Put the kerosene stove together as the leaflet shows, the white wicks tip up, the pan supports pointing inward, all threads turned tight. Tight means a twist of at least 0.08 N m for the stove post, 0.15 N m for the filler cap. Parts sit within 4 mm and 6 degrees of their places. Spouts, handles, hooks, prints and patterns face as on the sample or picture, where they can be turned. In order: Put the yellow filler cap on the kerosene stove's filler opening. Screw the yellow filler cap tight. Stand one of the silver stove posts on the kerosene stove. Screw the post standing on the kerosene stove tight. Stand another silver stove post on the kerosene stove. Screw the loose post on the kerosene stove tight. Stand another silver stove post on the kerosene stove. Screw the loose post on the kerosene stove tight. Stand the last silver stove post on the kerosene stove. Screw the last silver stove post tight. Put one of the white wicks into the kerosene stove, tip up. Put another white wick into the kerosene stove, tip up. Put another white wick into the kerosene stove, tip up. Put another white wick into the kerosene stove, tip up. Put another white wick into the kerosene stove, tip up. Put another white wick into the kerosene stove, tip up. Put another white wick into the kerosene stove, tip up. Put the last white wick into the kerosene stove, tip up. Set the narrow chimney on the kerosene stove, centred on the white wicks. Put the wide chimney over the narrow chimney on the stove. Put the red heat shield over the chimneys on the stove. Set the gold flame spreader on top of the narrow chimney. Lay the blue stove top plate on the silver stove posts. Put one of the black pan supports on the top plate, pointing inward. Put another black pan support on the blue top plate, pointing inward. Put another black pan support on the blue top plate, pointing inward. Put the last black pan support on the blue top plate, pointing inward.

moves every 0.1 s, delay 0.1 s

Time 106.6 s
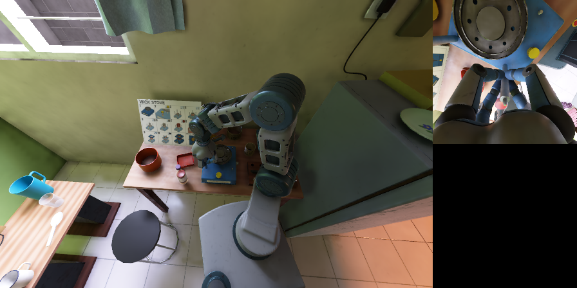C553 R490663345500600500461500408008t500487654i514500655m500514655r486500654e537551315 E489552

R499499500500555500500r527500481e502503500
R499499500500555500500
R499499500500556501500
R499499500500556500500
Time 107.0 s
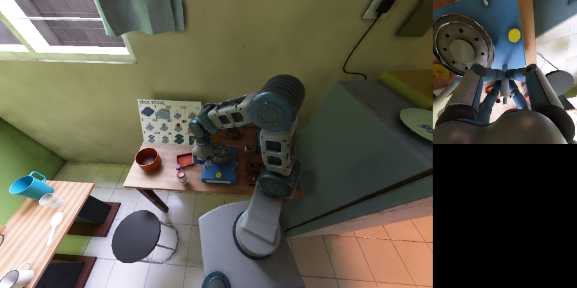C553 R489663345500600500406500465008t500487654i514500655m500514654r486500654e537552316 E489552

R499499500500555500500
R499499500500555500500
R499499500500555501500
R499499501500555501500
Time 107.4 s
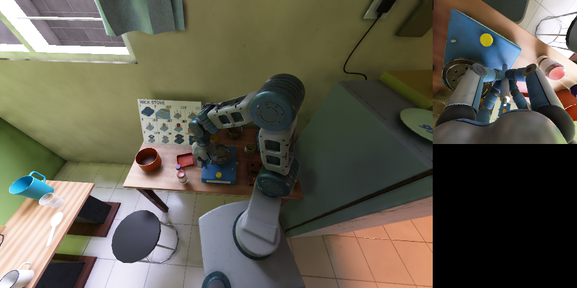C553 R490663345500600500410500543008t500486654i514500655m500514654r486500654e537552315 E489552

R499499501500556500500
R499499500500556500500
R499499501500555500500
R499499501500555501500
